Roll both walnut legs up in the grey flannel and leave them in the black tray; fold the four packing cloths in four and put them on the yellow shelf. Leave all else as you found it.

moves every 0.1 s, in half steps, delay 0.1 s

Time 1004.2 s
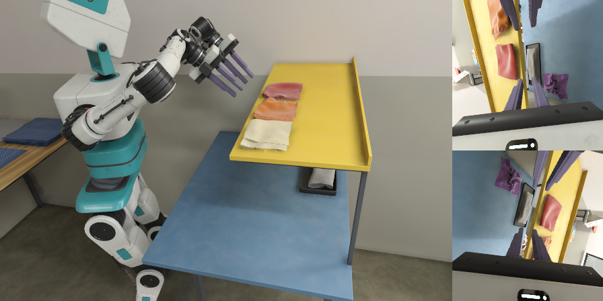C531 R502607525566575507575435491024e451565445 L515608558562576481425565514024e443594629

R479538469501496521500 L500550511514494516500
R484538465500496517500 L500554511515500514500
R486536460499494515500e494518458 L498560513515502512500
R485534457500494513500 L498562513513502512500
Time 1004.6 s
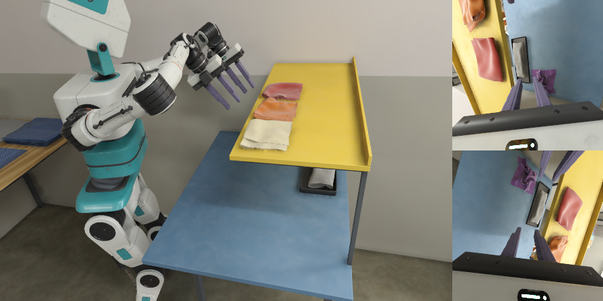C531 R498615518554584510584447494036e451570438 L515619560552585492417553518040e446594625

R482534453500494513500 L500566513513502512500
R481534452501494515500 L500566513515502512500
R483534451499496515500 L499570515515502512500
R484534448498496513500 L499568515514504510500
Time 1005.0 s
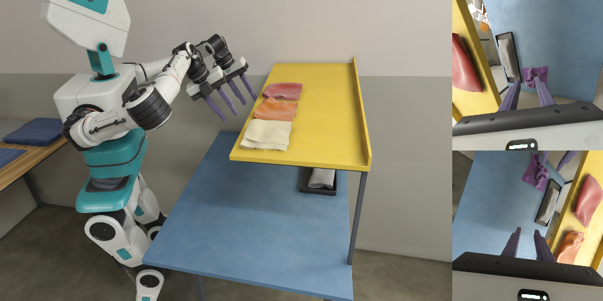C531 R494623508544589512590456498036e449575427 L514634563544590501413543525040e448598623

R482536449500494513500 L499568515512504511500
R482534449501494515500 L501564515512502511500
R482534449499494515500 L501562515514502510500
R483534451498494513504e473516461 L499562515515502512500e508510487
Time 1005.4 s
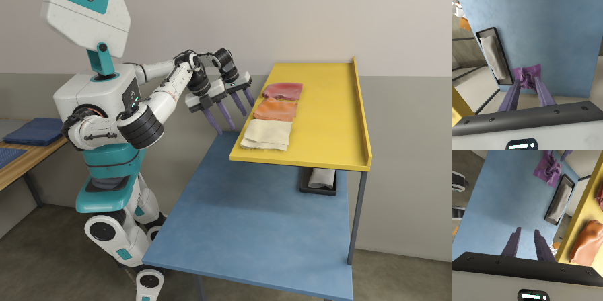C531 R491630498536592514593463501036e445581417 L514647566538592508411534530040e449603621

R482534453500496513500e475520464 L501558515512502511500
R482532455500496513500e475522466 L503550514510502509500
R482536455498496511500 L505550513509502507500
R482538455498496511500 L507550513507502508500
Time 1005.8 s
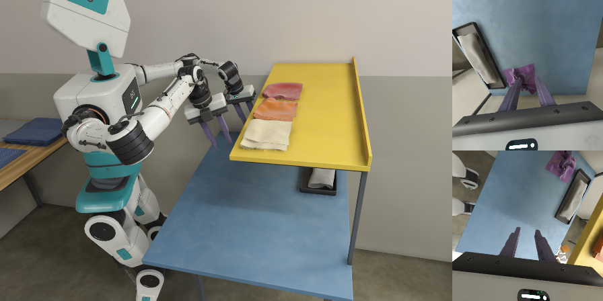C531 R486638486525596515596474505040e439586409 L515661570529594517409522534040e451606618

R481538458500496511500 L508550512506502506500
R481538458500498511500 L512548511506502506500
R481538458498498511500 L515546512506502506500
R481540458498496511500 L517546511506502506500
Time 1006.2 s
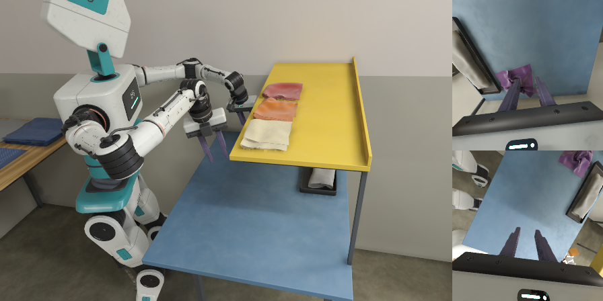C531 R483645478518597515598481508040e434591403 L516671572525594522408516537040e452610615

R482538460500496511500 L515544512507502508500
R480536460500498511500 L514542510507502508500
R480532460498498511500 L516538509506502506500
R482530462498496511500 L516536509505500507500
